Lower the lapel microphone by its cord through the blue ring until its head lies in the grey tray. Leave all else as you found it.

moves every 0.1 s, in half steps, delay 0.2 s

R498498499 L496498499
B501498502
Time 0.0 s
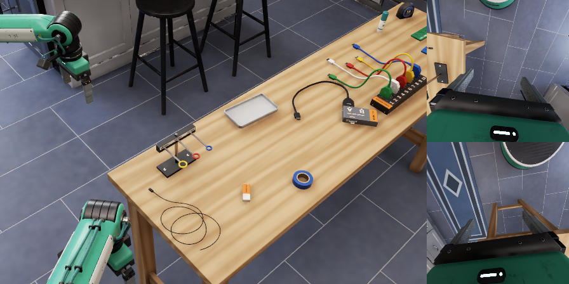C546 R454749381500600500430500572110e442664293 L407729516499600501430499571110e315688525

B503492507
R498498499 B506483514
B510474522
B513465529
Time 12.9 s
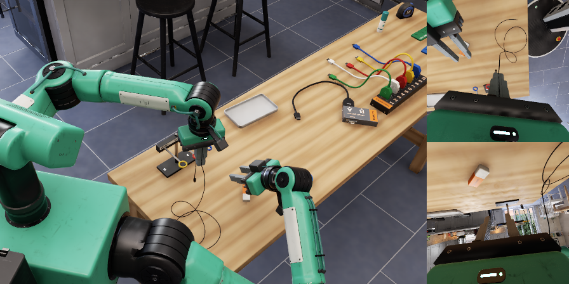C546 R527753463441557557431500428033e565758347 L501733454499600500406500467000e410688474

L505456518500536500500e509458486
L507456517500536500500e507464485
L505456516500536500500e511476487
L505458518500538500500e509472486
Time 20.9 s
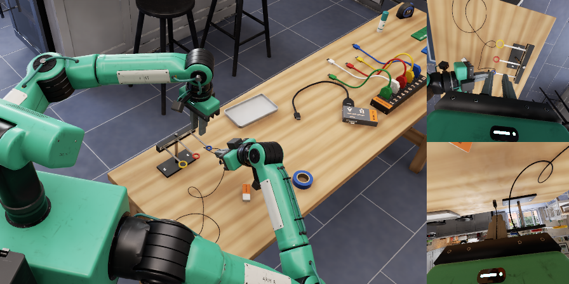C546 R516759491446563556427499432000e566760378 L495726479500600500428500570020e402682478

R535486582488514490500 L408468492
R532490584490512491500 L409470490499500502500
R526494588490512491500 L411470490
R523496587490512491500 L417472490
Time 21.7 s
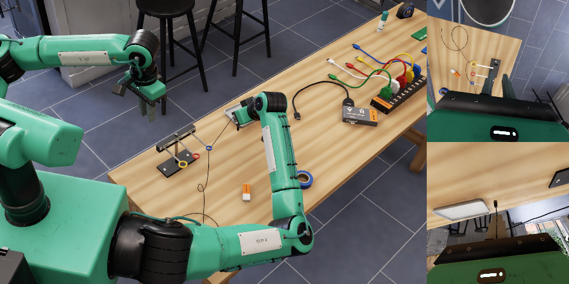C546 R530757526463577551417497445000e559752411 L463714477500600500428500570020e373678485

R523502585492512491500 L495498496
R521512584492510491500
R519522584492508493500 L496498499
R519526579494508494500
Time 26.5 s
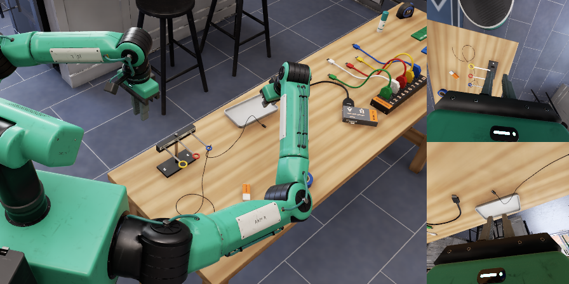C546 R555750535480588543409500458020e557737426 L460714476500600500428500570020e368674484

hold
hold
hold
hold
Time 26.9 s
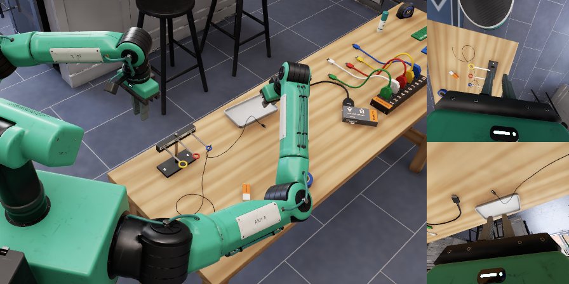C546 R555750535480588543409500458020e557737426 L460714476500600500428500570020e368674484

hold
hold
hold
hold
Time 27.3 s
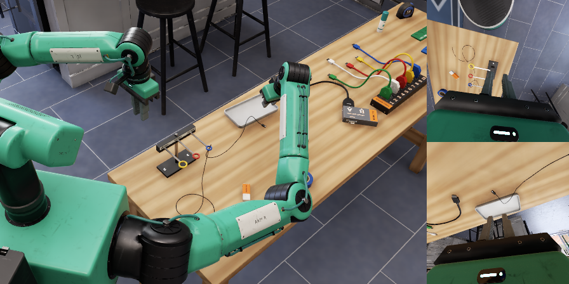C546 R555750535480588543409500458020e557737426 L460714476500600500428500570020e368674484

hold
hold
hold
hold
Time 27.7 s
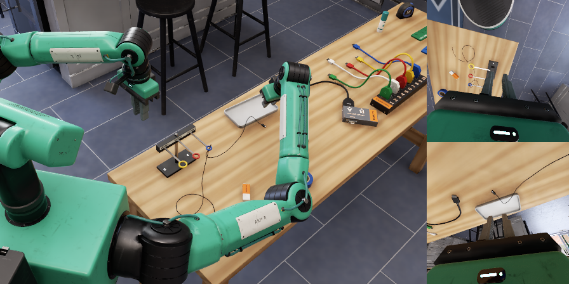C546 R555750535480588543409500458020e557737426 L460714476500600500428500570020e368674484

hold
hold
R496500499
R494516504492494493500
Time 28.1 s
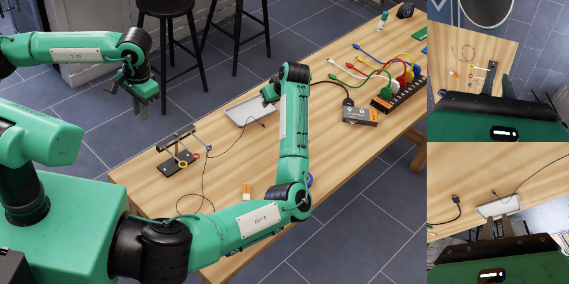C546 R555750535480588543409500458020e557737426 L460714476500600500428500570020e368674484

R491534510483486488500
R487544515477482486500
R489550515475482486500
R489552515478484484500
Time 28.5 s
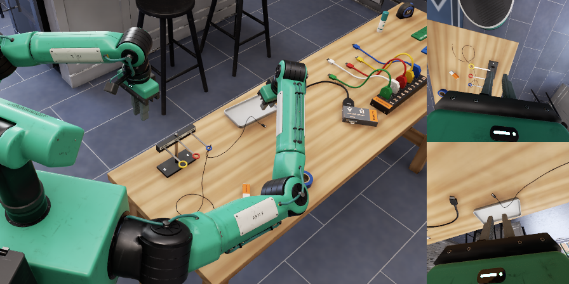C546 R554755537482592535412501453020e555736430 L460714476500600500428500570020e368674484

R489554513481486488500
R491552508488492492500
R492546506495496496500
R493532502
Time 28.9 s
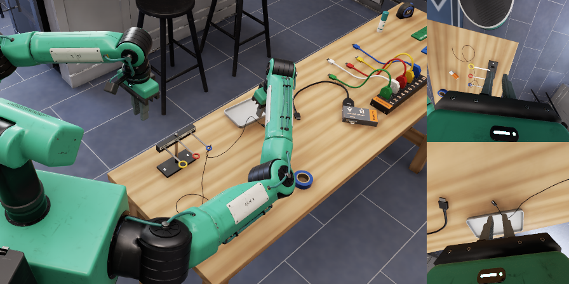C546 R552768540488598517418500443020e546732440 L460714476500600500428500570020e368674484

R494516500
hold
hold
R499498497
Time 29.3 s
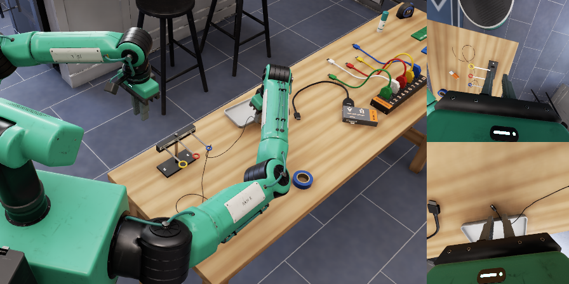C546 R551774541488598516419500442020e544733441 L460714476500600500428500570020e368674484

hold
hold
hold
hold
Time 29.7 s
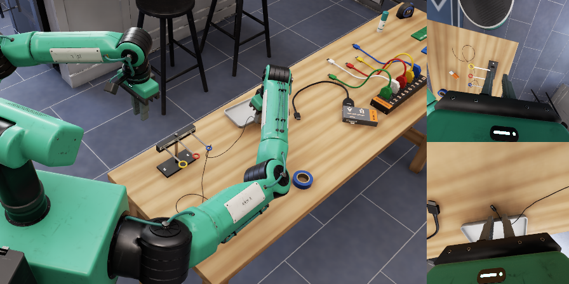C546 R551774541488598516419500442020e544734441 L460714476500600500428500570020e368674484

R497494497
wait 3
R499500497
R496504499
R494508498
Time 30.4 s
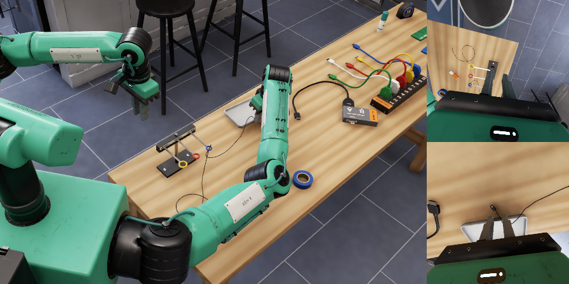C546 R551774541488598516419500442020e544734441 L460714476500600500428500570020e368674484

R494508498
R496508499
R496508499
R497508497
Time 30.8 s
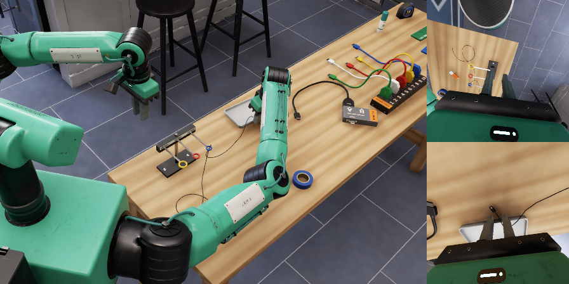C546 R551776541488598516419500442020e544735441 L460714476500600500428500570020e368674484

R499508497
R499508497
R496508499
R496508499
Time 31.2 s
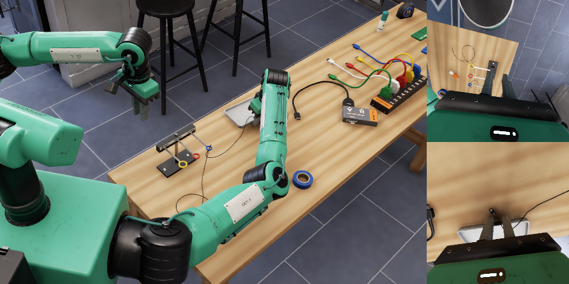C546 R551778541488598516419500442020e544736440 L460714476500600500428500570020e368674484

R499508497
R499496497
hold
hold
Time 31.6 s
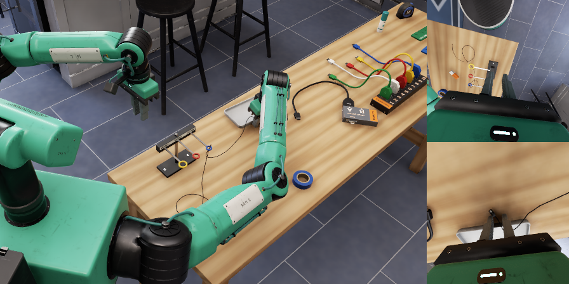C546 R551779541488598517419500442020e543736441 L460713476500600500428500570020e368674484

hold
hold
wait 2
R497496497501500498480
hold
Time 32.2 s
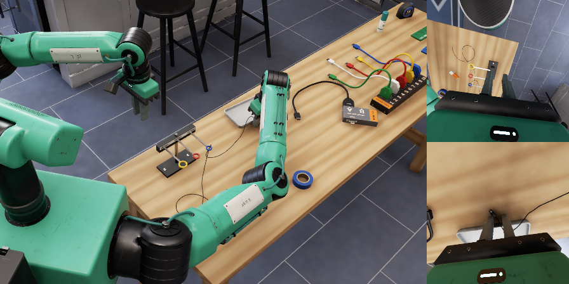C546 R551779541488598516419500442020e543736440 L460714476500600500428500570020e368674484

R499496497500500500500
hold
hold
hold
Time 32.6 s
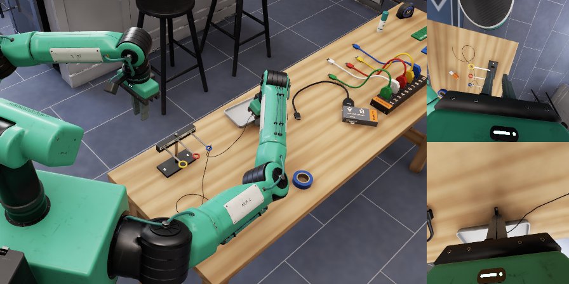C546 R551779541489598516419500442000e544736440 L460714476500600500428500570020e368674484

hold
hold
hold
Re482510511
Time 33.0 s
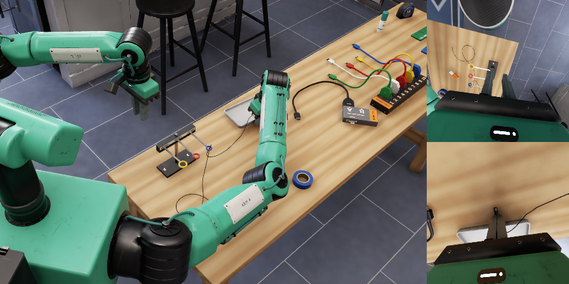C546 R551779541489598516419500442000e544736440 L460714476500600500428500570020e368674484

Re472518514
Re470520514
Re472516514
R497486497
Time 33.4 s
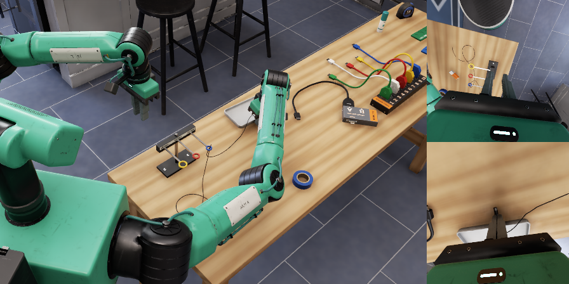C546 R551779541488598516419500442000e540739442 L460714476500600500428500570020e368674484

R499468496
R501456498
R495456503500496500500
R484466516500490500500
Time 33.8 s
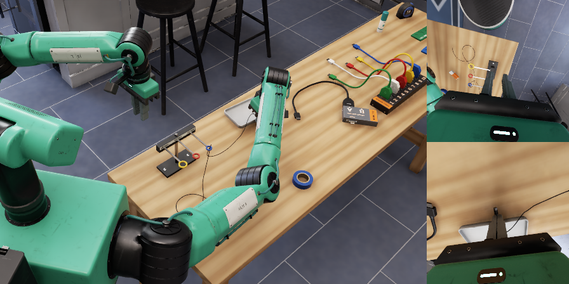C546 R551774541489598516419500442000e539739443 L460714476500600500428500570020e368674484

R473482531500484500500
R468492542500480500500
R467496544500478500500
R469500538501478498500
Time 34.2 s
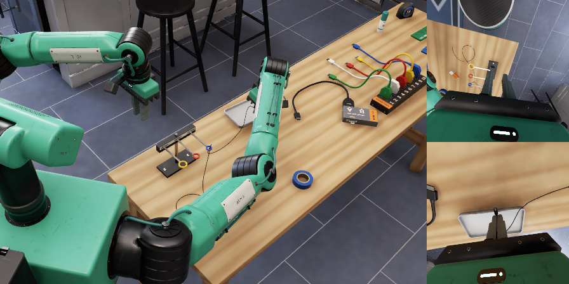C546 R547770547486598515425500434000e533731449 L460714476500600500428500570020e368674484

R473506533501482498500
R478518522500488500500
R484528505
R492530493501500498500
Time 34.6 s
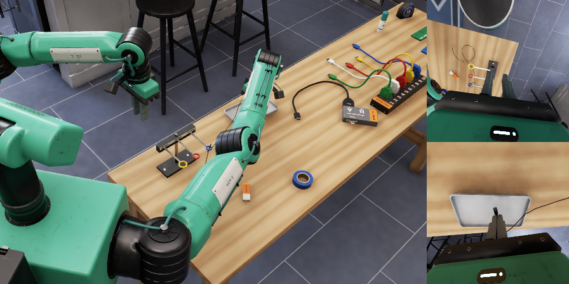C546 R542772555484598513435499424000e520715460 L460714476500600500428500570020e368674484

R499524491e493506502
R496510492e488494505
R494500492e491492503
hold
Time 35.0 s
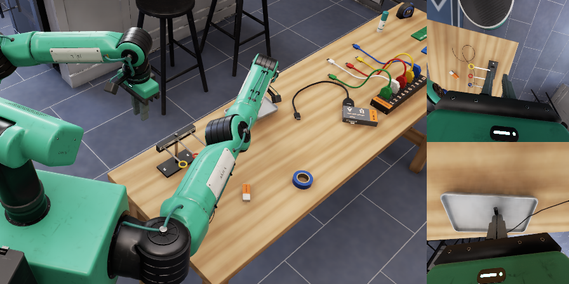C546 R541778555485598512435500424000e517713461 L460714476500600500428500570020e368674484

hold
hold
hold
hold
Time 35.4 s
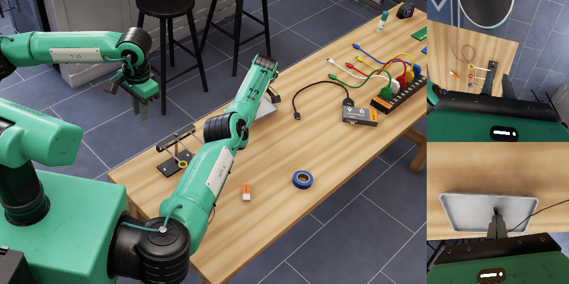C546 R541778556485598513435500424000e516712461 L460714476500600500428500570020e368674484

hold
R497496491500500500524
hold
hold
R494496492
